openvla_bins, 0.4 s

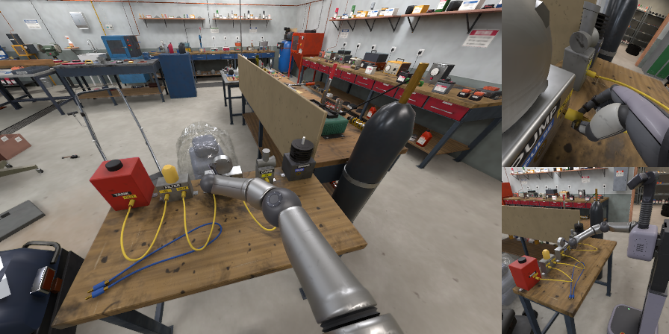R -59 94 766, -7 32 95, 99 -8 10, 3, tips 12 28 104, 14 51 105, 5 37 53, -9 36 47. Base. Camera 615, 0 -77 -64

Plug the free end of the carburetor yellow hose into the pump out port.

124 122 133 122 109 152 0 129 127 128 128 128 128 128 128 128 128 128 128 128 128 128
